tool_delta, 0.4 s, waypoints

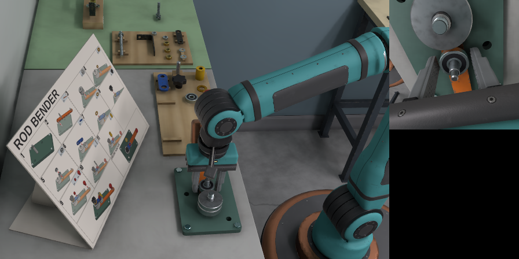R 105 865 788, 0 100 0, -99 0 -13, 45. Camera 899, 6 66 75, 100 -9 0

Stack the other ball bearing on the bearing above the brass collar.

R499500454
